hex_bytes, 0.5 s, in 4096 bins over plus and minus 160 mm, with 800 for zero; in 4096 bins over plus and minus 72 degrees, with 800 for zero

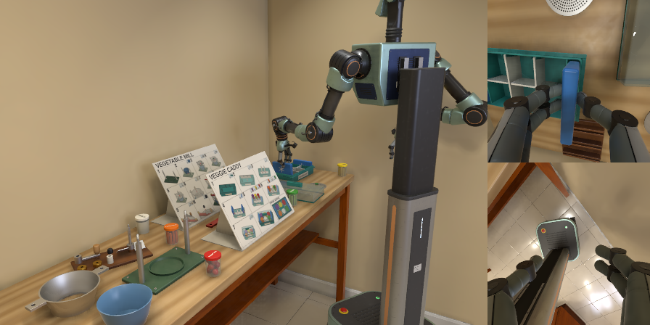R 788 503 1928, -12 99 -3, 93 12 34, 71, tips 0 -45 145, 12 44 146, -12 44 147. L 211 554 2026, 12 98 16, -59 20 -78, 13, tips 0 16 145, 12 -14 146, -12 -14 146. Base. Camera 1520, -1 26 97, 100 3 0

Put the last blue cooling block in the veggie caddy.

8008008008008008006F08008008008008008008008008008098109887B7803800FFF800800800800800800800800800800800800
